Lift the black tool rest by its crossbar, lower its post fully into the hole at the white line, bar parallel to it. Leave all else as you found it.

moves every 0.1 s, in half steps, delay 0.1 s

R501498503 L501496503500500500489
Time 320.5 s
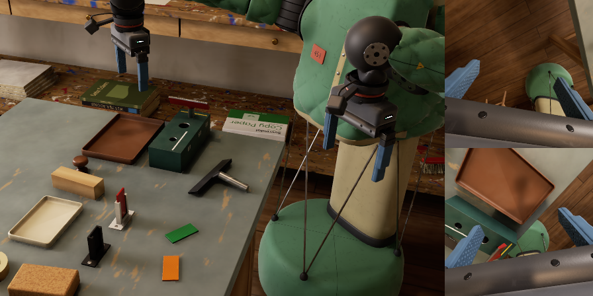C531 R450634544500600500446500584110e432594668 L561626446500600500446500584110e684599442

L491496509500498500500
L474498521500496500479e467480491
L452500535500494500500e449466486
L433504548500490500488e429448486
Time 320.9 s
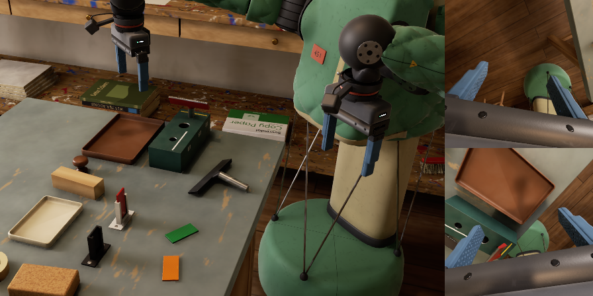C531 R450634544500600500446500584110e432594668 L557626449500600500444500583088e682598441

L419506557498484499500e417428489
L412510562498482499489e404424492
L411514561500480500500e401428494
L414518559501480503489e399438498
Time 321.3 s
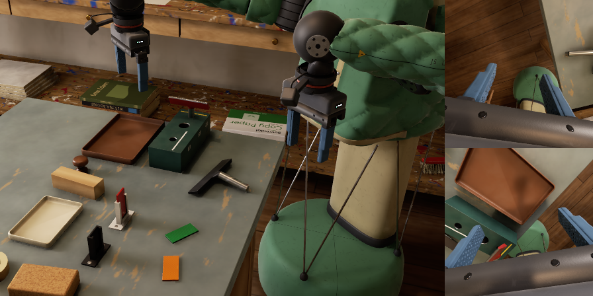C531 R450634544500600500446500584110e432594668 L540629459501600499435501576065e666585439

L413520560499478502500e394442500
L413524560499478502488e387448504
L414526559500478500500e388454506
L415530557499478502500e387460510
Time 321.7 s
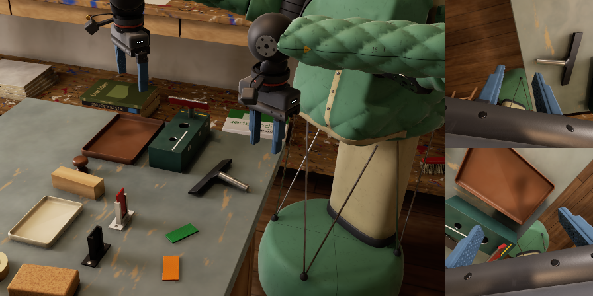C531 R450634544500600500446500584110e432594668 L522634471501600499425501566042e647573439

L417534558499480502500e386468512
L417538558499480502500e383476513
L421544553502484501500e387484514
L431548547502486501500
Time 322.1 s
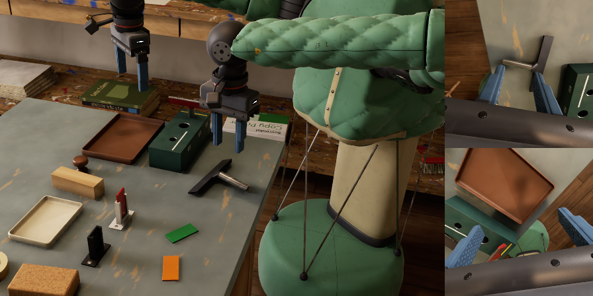C531 R450634544500600500446500584110e432594668 L505642483502600499416502554042e625565442

L448546535499490502500
L469538523
L488524512
L497510505
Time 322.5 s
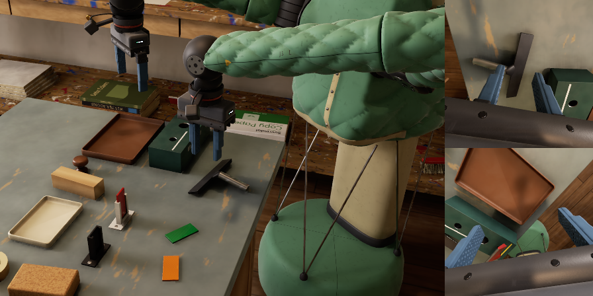C531 R450634544500600500446500584110e432593668 L495651489502600499413502549042e610564444

hold
hold
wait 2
L502496501
L504494502
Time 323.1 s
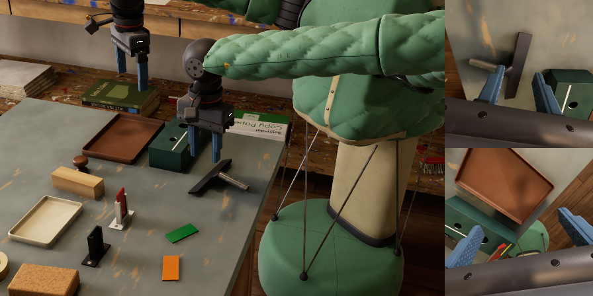C531 R450634544500600500446500584110e432594668 L495652489501600499413501550042e609565444

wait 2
L501496503
hold
L501500503
L499514502
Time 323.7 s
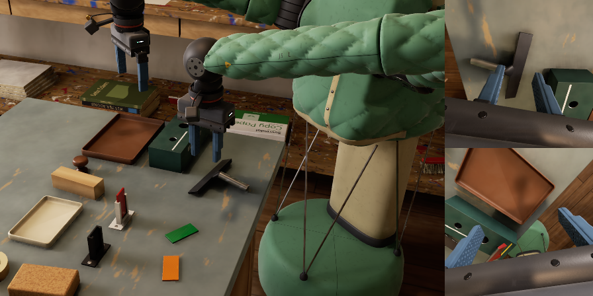C531 R450634544500600500446500584110e432594668 L495652489501600499413501549042e609565444

L497530501e475514497
L497548501e472534489
L498556504e475558479
L501558503e476560480
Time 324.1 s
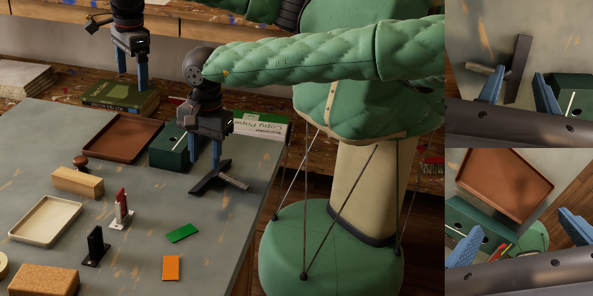C531 R450634544500600500446500584110e432593668 L495658489501600499413501550042e607567443

L502550501e479538488
L499532502
L501518503
L501506503
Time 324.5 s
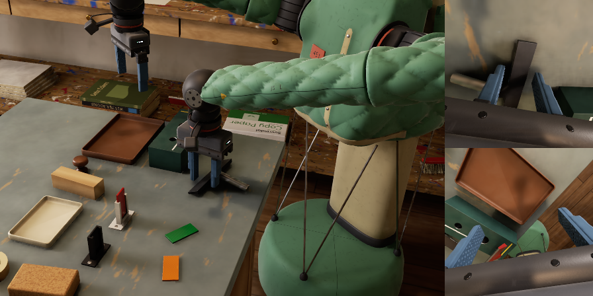C531 R450634544500600500446500584110e432593668 L495668489501600499413501549042e605575440

hold
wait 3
L499498502500500500492
hold
hold
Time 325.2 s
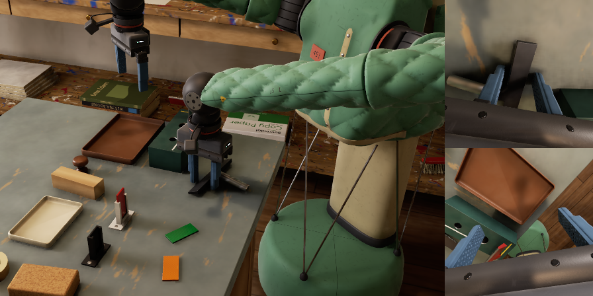C531 R450634544500600500446500584110e432593668 L495670489501600499413501550042e604576440

L502498501500500500492
hold
L501498503500500500492
hold
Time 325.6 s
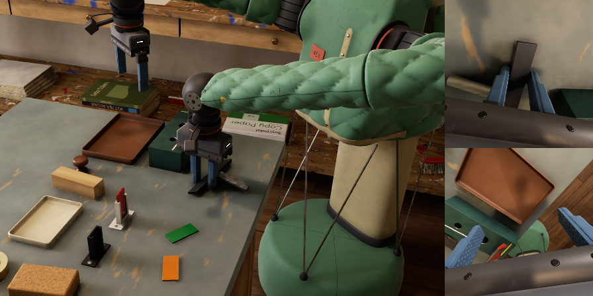C531 R450634544500600500446500584110e432593668 L495670489501600500413501550026e605576440

hold
L501494503
L501478503500500500492
L500456504501500503500
L497434505507498512500
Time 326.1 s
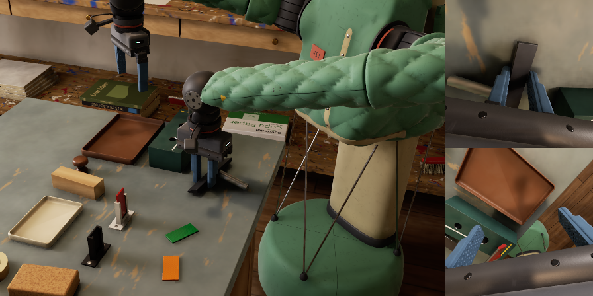C531 R450634544500600500446500584110e432593668 L495668489501600500413501550026e605576440

L494424508514496522500e545504490
L492428507517494528500e555512487
L490438511518494533500e553520486
L489448510518496533500
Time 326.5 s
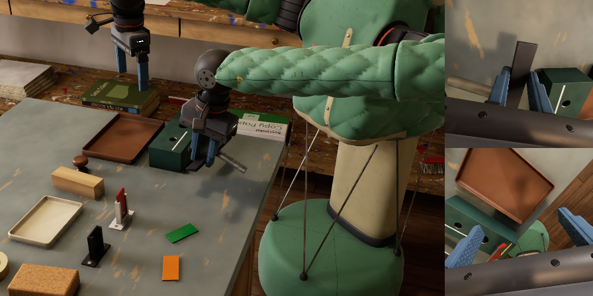C531 R450634544500600500446500584110e432593668 L493654490484598509413482546026e615575438

L488452512518496533500
L487456514518496533500
L487456514518494533500
L484458515516494532500
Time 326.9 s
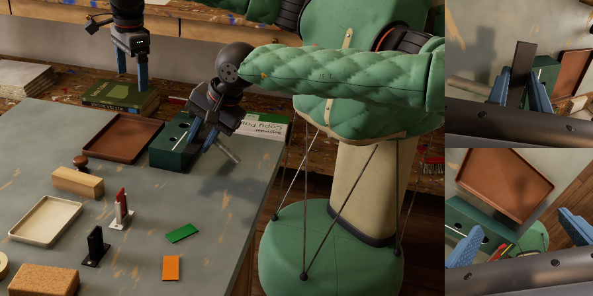C531 R450634544500600500446500584110e432593668 L490646492462590519419457540026e627581435

L485460517515494534500e530528492
L482464518517496535500e528528493
L483464516517496535500
L481466517515494534500
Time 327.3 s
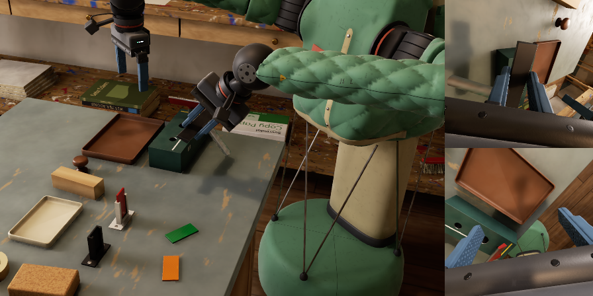C531 R450634544500600500446500584110e432594668 L487638495441576526430435531026e635586434

L478468518515494534500
L476468522514496536500
L475470524514496536500
L474470525514494536500
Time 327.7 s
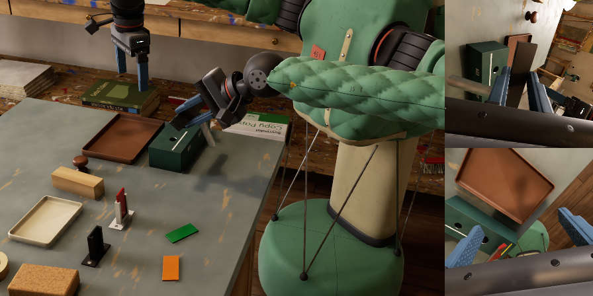C531 R450634544500600500446500584110e432594668 L482632498424557530447418521026e640591433

L471472528514494536500
L468478529513496533500
L467484533512496530500e460564485
L466494535511496528500e451578486
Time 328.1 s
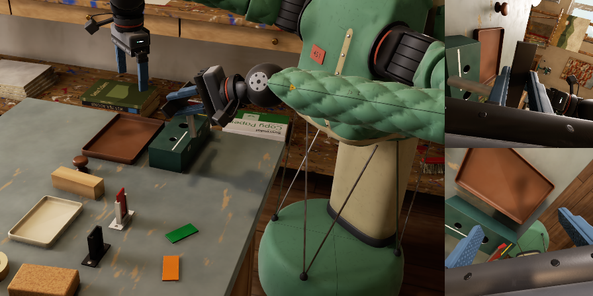C531 R450634544500600500446500584110e432594668 L476627503411534531468406511026e638598431

L466502535508498524500e449588486
L470512530506498520500e452592490
L481518522e462576495
L489518513e478560496
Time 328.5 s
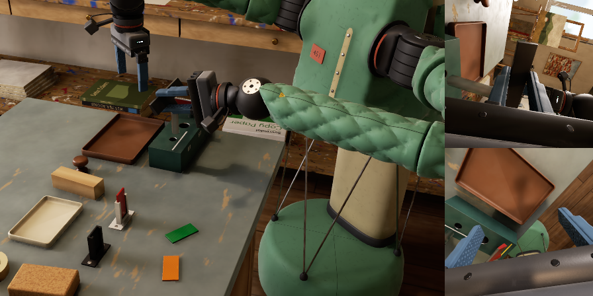C531 R450634544500600500446500584110e432593668 L469629509407519531482402506026e630614429

L497508505e487532498
Le491512500
L502498505502500501500
hold
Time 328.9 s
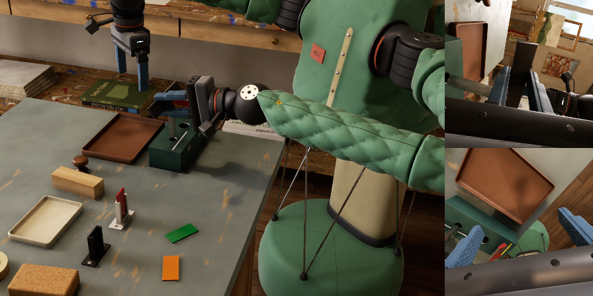C531 R450634544500600500446500584110e432593668 L468631509407518531483402506026e628621428

hold
L502498501
L502502501
L501504503
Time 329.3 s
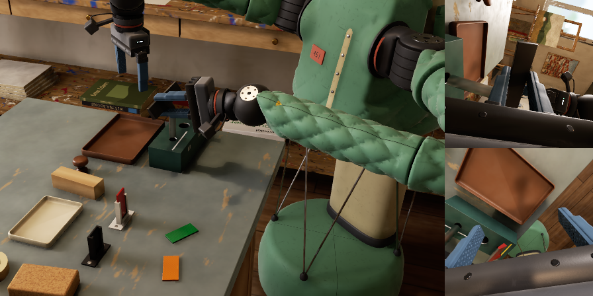C531 R450634544500600500446500584110e432594668 L468632509407518531483402505026e628622428

L501504503
L501506503
L501506503
hold
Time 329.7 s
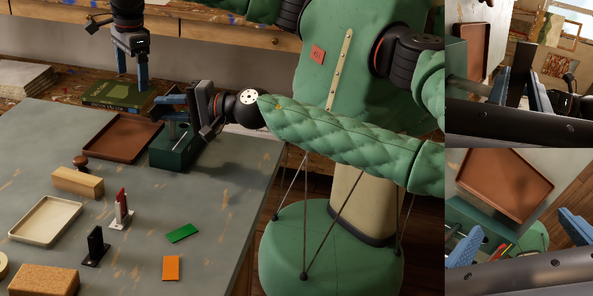C531 R450634544500600500446500584110e432594668 L468634509407518531483402505026e628623428

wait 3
L500496504
hold
L499496506
L500496504502500501500
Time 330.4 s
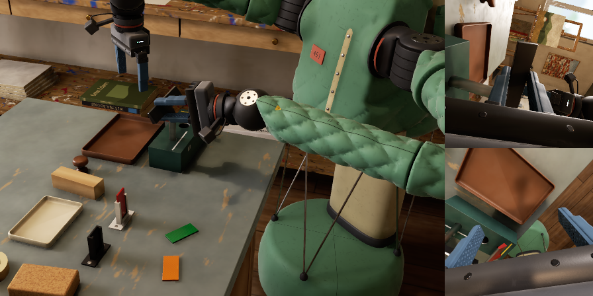C531 R450634544500600500446500584110e432594668 L468634509407518531483402506026e628624428

hold
hold
L500504504
L500514504e491506500
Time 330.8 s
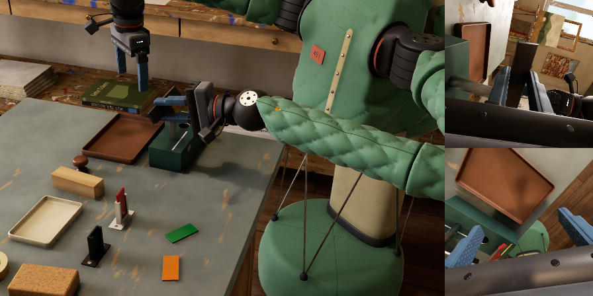C531 R450634544500600500446500584110e432594668 L468634509407518531483402505026e628625428

Re498506490 L501524503e493516501
L503528504
L505534504
L504540506e493524501
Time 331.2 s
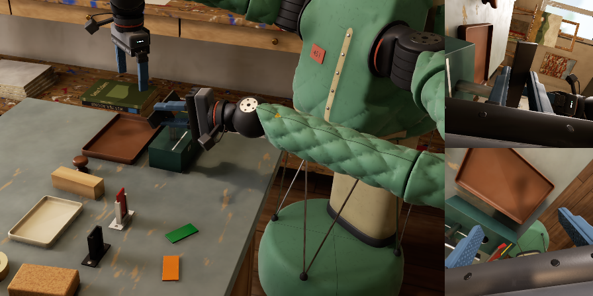C531 R450634544500600500446500584110e432593668 L468638509406515531486401504026e628629428

L501540507e488522503
L499534506e491514500
L499524506e488504501
L499518506
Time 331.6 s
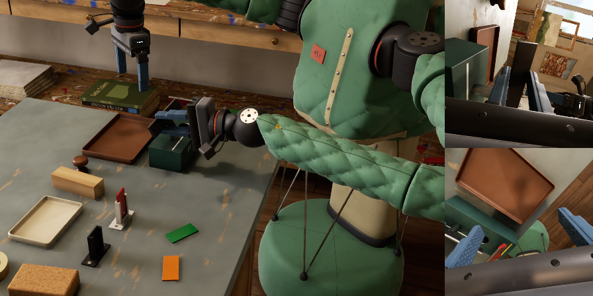C531 R450634544500600500446500584110e432594668 L468643509406515531486401504026e628636429

hold
hold
hold
L499506506498500495518
hold
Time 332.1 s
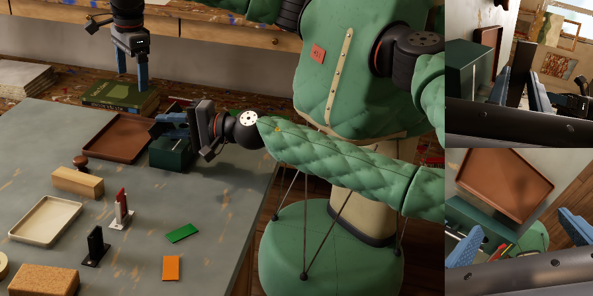C531 R450634544500600500446500584110e432594668 L468644509406515531485401505026e628637429

hold
L501496503
L512494499
L530492492
